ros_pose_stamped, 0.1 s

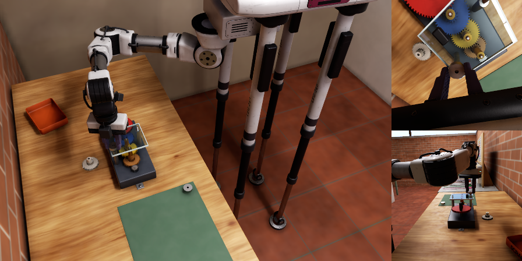R 628 220 984, 0 0 -100, -94 33 0, 27. Base. Camera 592 1016 1850, -20 -66 -73, -96 28 1
pose: {position: {x: 0.6279, y: 0.2198, z: 0.9843}, orientation: {x: -0.577, y: 0.817, z: 0.001, w: 0.002}}
gripper: {position: 0.0269}
base: {forward: 0.0000, left: 0.0000, turn_left: 0.000}

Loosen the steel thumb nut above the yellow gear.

pose: {position: {x: 0.6279, y: 0.2198, z: 0.9853}, orientation: {x: -0.577, y: 0.817, z: 0.001, w: 0.002}}
gripper: {position: 0.0380}
